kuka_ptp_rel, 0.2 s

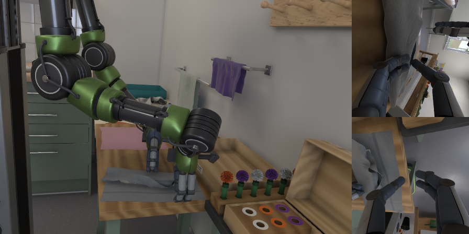R joints 28 -2 86 43 -107 66, 400 -292 57, 0 14 -99, 0 -99 -14, 21, tips 0 -20 146, 12 19 147, -12 19 147. L joints -20 9 40 103 -88 48, 355 -120 45, -15 -84 -52, -9 -51 86, 2, tips 0 11 146, 12 -8 146, -12 -8 146. Torso joints 754. Camera 199 -919 455, 25 93 -28, 97 -23 10

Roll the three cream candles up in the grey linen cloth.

R: GRIP(21.5)
L: PTP_REL {A1 -0.79, A2 0.26, A3 -0.31, A4 0.53, A5 0.57, A6 -0.19}
L: GRIP(4.6)
L: SET_index({index_x 0.0, index_y -0.6, index_z 0.9})
